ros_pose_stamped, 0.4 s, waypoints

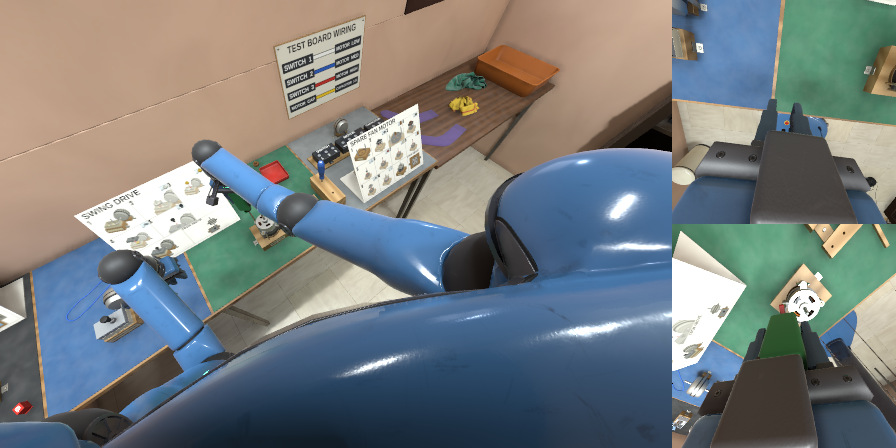R 645 104 1092, 7 -3 -100, -40 -92 0, 46. L 460 354 1049, 21 5 -98, 21 -98 0, 22. Base. Camera 89 -26 1740, 45 -19 -87, -39 -92 0
right_pose: {position: {x: 0.6453, y: 0.1038, z: 1.0920}, orientation: {x: 0.979, y: -0.202, z: 0.038, w: 0.008}}
right_gripper: {position: 0.0463}
left_pose: {position: {x: 0.4601, y: 0.3541, z: 1.0489}, orientation: {x: -0.989, y: -0.106, z: -0.105, w: 0.013}}
left_gripper: {position: 0.0215}
base: {forward: 0.0000, left: 0.0000, turn_left: 0.000}

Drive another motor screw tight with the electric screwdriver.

right_pose: {position: {x: 0.6455, y: 0.1038, z: 1.0846}, orientation: {x: 0.979, y: -0.202, z: 0.038, w: 0.007}}
right_gripper: {position: 0.0365}
left_pose: {position: {x: 0.4612, y: 0.3542, z: 1.0484}, orientation: {x: -0.989, y: -0.106, z: -0.105, w: 0.013}}
base: {forward: -0.0001, left: -0.0001, turn_left: 0.000}
